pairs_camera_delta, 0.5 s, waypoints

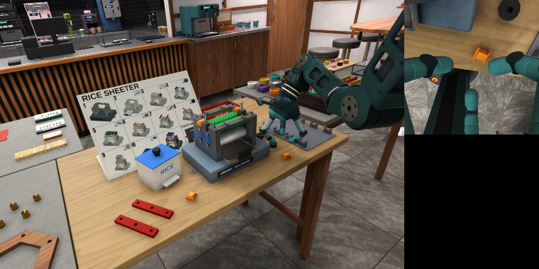R 268 19 814, 10 87 49, 97 -20 16, 46, tips 0 -33 140, 26 15 136, -26 15 137. Base. Camera 1311, -7 -87 -48

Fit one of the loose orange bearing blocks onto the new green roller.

position x=+29 y=+33 z=+28 rotation rx=-0.2 ry=-3.7 rz=-2.4 grip=-7 thumb thumb_x=+0 thumb_y=+3 thumb_z=-2 index index_x=-5 index_y=-3 index_z=-3 middle middle_x=+5 middle_y=-3 middle_z=-3 | base forward=+0 left=+0 turn_left=+0.0
